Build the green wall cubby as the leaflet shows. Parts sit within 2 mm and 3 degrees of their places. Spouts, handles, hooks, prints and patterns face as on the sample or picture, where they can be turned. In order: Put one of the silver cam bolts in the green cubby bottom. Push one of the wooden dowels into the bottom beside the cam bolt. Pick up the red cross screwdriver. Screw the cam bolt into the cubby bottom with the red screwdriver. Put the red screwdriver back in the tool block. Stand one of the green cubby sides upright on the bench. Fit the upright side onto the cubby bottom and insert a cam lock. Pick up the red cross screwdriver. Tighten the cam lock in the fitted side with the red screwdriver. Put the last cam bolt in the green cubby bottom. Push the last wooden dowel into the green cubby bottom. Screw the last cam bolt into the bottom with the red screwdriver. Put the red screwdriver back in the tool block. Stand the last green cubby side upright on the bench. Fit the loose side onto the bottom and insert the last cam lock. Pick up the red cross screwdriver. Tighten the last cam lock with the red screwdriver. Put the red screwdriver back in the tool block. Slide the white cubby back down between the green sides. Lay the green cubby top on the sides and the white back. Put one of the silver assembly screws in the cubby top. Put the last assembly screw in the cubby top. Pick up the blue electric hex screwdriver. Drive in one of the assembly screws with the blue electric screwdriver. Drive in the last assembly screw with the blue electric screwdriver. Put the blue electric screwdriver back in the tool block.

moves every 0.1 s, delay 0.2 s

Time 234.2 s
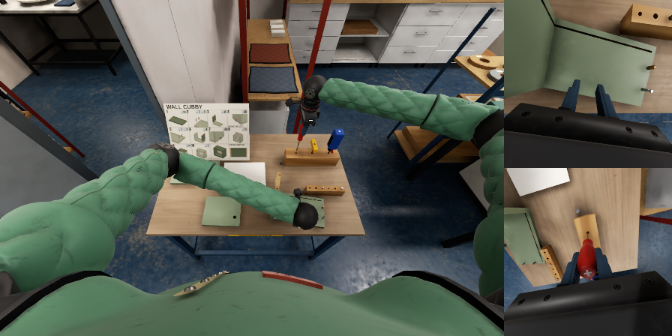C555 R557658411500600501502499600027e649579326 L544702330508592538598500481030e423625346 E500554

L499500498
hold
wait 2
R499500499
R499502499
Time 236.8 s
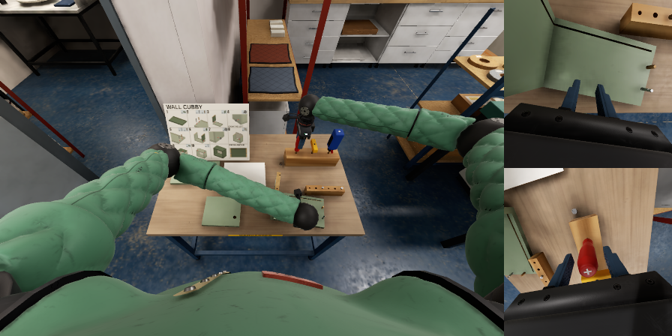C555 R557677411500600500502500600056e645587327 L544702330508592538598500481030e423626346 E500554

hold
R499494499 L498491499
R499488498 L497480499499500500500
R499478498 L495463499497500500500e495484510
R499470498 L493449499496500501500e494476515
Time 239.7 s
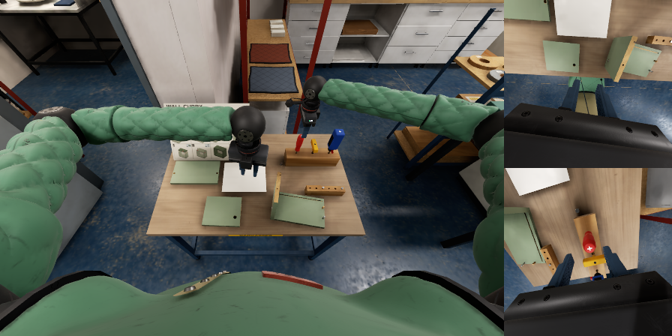C555 R558658411500600500502500600056e649579326 L496636341500600500598500481030e371590347 E500554

hold
L498499499
L496499500
L491499502500500501500e493494498
L486499505e488490496
L481499508500499501500e483487494
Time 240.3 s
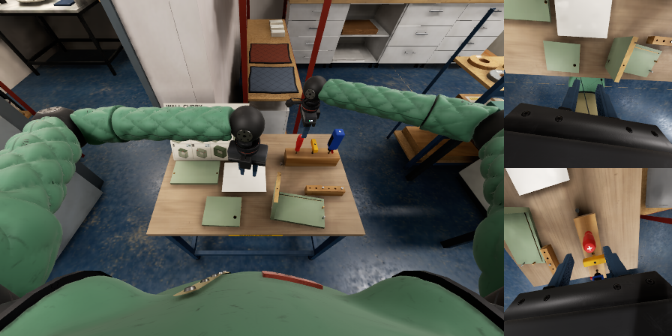C555 R557658411500600500502500600056e649579326 L494636341500600500598500481030e369589346 E500554

L475499510e479487490
L470498512500499502500e475485488
L467497514500498502500e473483486
L463496515500498501500e470479483
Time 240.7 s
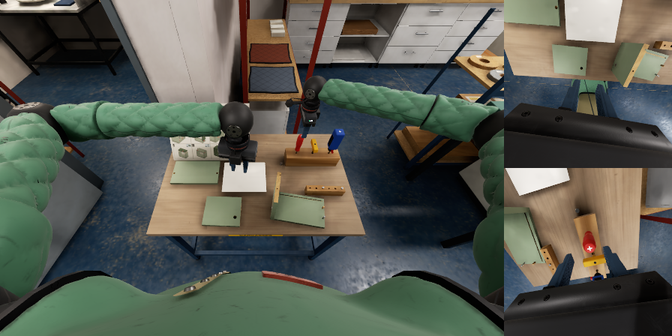C555 R557658411500600500502500600056e649579326 L486636346498600500598502482030e363585344 E500554

L459495514500497501500e466478479
L456494514500497501500e467476477
L456493513500497501500e469477476
L455492512500497501500e470479474
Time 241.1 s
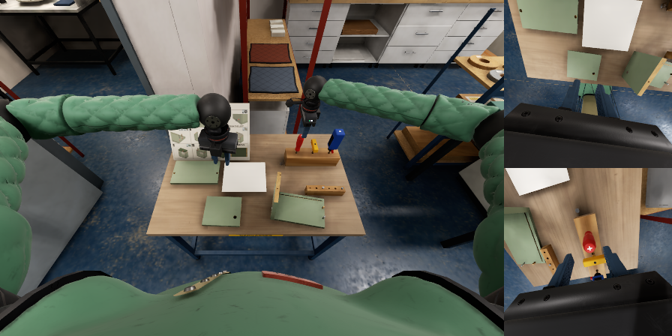C555 R558658411500600500502500600056e650579326 L468634354496600500599504486030e346573333 E500554

L456492511500497500500e470479472
L455491510500497500500e471481470
L457491507500497499500e475484470
L461491505500497499500e479485473
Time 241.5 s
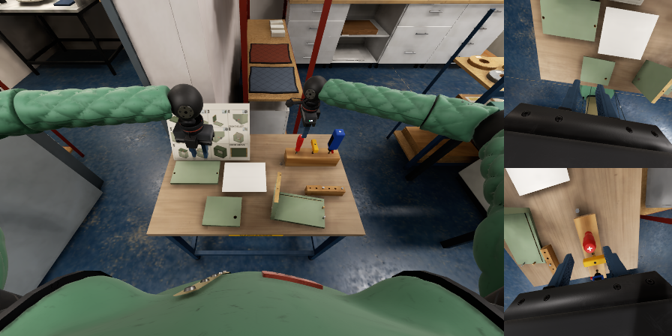C555 R558658411500600500502500600056e650579326 L451632359496600499599504490030e335565324 E500554

L463491504500496499500e480487473
L468491503500497499500e483489476
L472492502501497499500e488490480
L477494501501498499500e491493484
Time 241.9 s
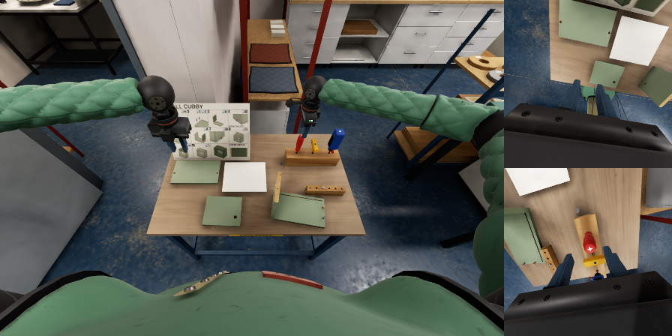C555 R558658411501600500502500600056e650579327 L434628362498600499600502495030e323558310 E500554

L481495500500498499500e492494487
L487495499
L493495499
L499497499501500500500
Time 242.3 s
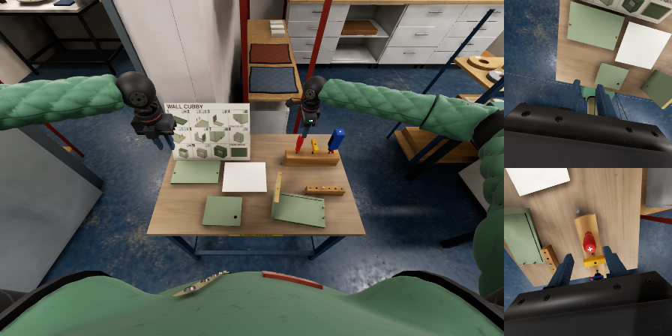C555 R558657411501600500502500600056e650579327 L424625363500600499600500498030e316553299 E500554

L501499499
hold
hold
hold
hold
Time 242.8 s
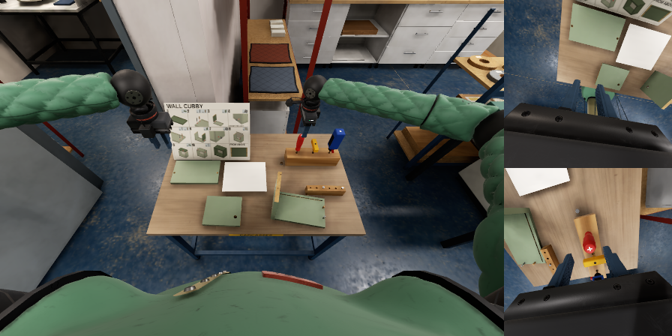C555 R558657411501600500502500600056e650579327 L423625363500600500600500498030e316553298 E500554

hold
L502498499
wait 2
R496501494500502499500 L504504498500506499500
R490504488500505498495 L508510498500514497496
R480509478500510495500e485506511 L513520498501525494500
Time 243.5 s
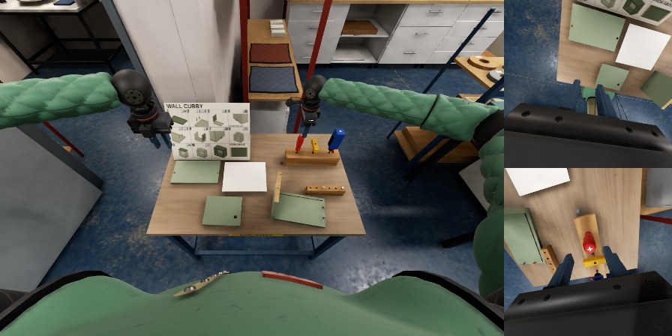C555 R557658411501600500503500600056e650579327 L424626363501600500600499495030e316553298 E500554

R472513469501515493489 L518529498502536491493
R464516462501518492500 L521536498504544490500
R461518459502519491495 L522539498506547489496e507517511
R461518459503519491500 L523538498508547488500e508517511
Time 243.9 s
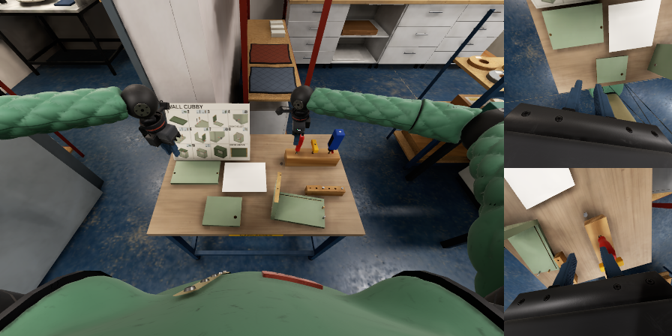C555 R545664399510599500524498597045e644584331 L431639363512599499584489447023e317559300 E500554

R461518458503520491495 L524538498510547488497e508519511
R461518457503520491500 L524538498513547488500e509520511
R460519456504520490494 L524539497515547488496e510520512
R461517458505519490500 L523538497517545488500
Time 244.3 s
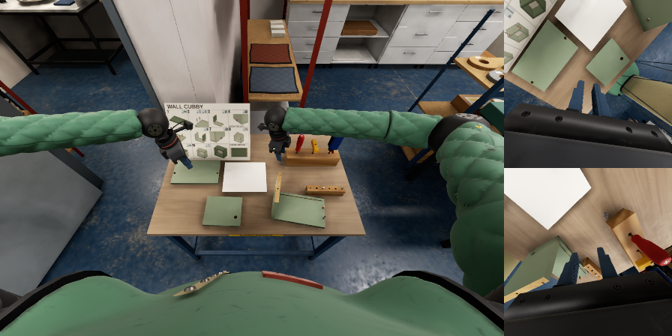C555 R530671384522597499547490588035e635591336 L440654362527596498536488408016e319564302 E500554

R463517460506518491495 L523536498518543489500
R463517460507518492500e453519515 L522536498519542489500
R463517460507518492495e446498525 L522535498520540489496
R465515464507517492500e442482531 L520532498521537489500
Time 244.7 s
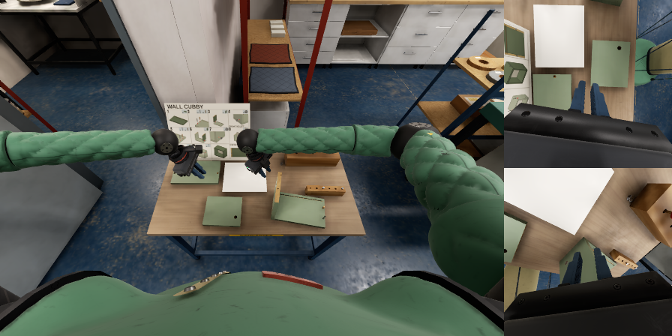C555 R513680366536593499567475570024e617603342 L450671361543590497470511405012e323573305 E500554

R467514465507515492500e439479529 L519531498522535489500
R467514464507515492494e437486523 L520532497523534489494
R467513464507515492500e438493516 L519530498523532490500
R468514465508515493496e436496511 L518527498522529491500
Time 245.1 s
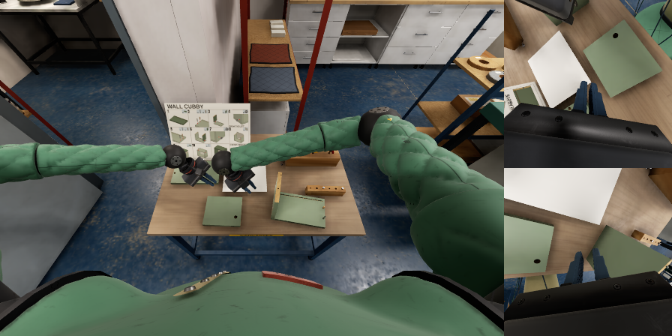C555 R495688349549587498578457546013e587597356 L459688361558581497429549449000e329585309 E500554

R466515462509515492500e436508503 L516524498521525492500
R462516460510516491500e433515497 L513520498518520493500
R462516459511516491500e427506496 L508512498512513496500
R463515461511515492493e431506492 L506505498507507498500
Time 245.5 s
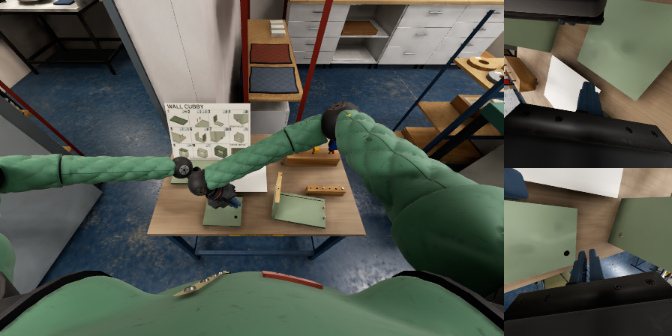C555 R480695333559580497579442522007e560599358 L466700360567574496426567495000e334594310 E500554

R471512469509511494500e450514488
R478509475507508495500 L502500498501501500500
R489504486505505497500
R495502493502503499500
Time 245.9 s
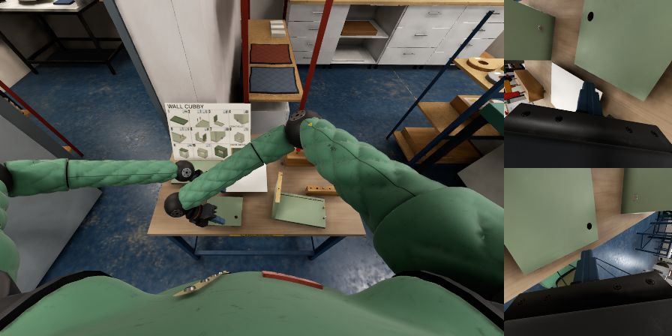C555 R467701320568574497574432499000e538604355 L468701360568573496427568504000e336597310 E500554

hold
hold
hold
hold
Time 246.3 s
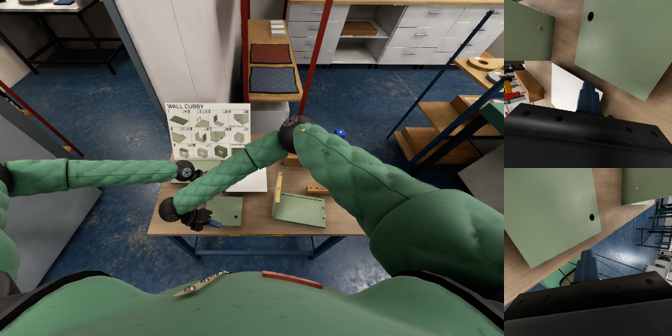C555 R465702319568573496573432496000e535606354 L467701360568573496427568504000e335597310 E500554

hold
hold
hold
hold
hold
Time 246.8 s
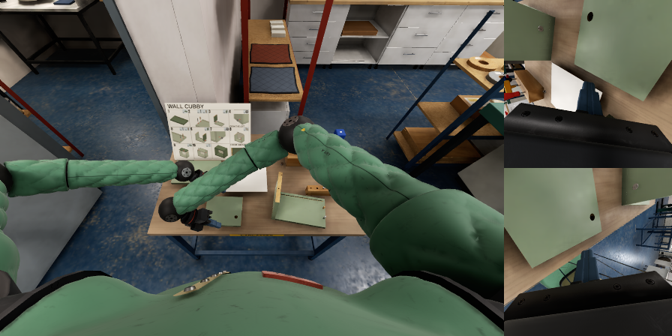C555 R465702319568573496573432496000e535606354 L468701360568573496427568504000e335597310 E500554

R502499499
R503499499
hold
hold
hold
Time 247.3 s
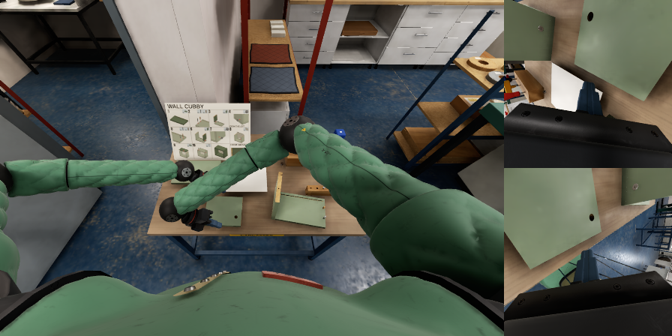C555 R466702319568573496573432496000e536606354 L467701360568573496427568504000e335597310 E500554

R501502499 L501502499
R501506500 L502506500
R500512500 L502512501
R500517501 L501516501
R500518501 L500518500
